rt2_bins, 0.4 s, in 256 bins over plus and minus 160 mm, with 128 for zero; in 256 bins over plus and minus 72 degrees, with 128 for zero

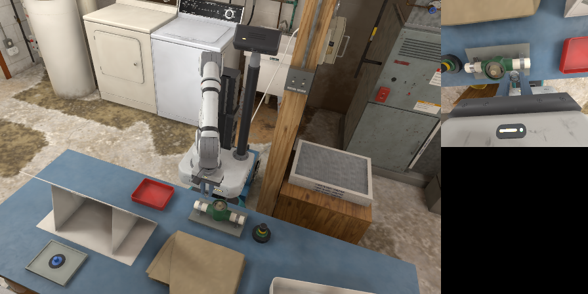R 404 138 141, 1 1 -100, 0 -100 -1, 20. Base. Camera 1112 390 1013, -73 -22 -65, -34 94 7

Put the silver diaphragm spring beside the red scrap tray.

0 131 58 110 128 128 128 255 128 128 128
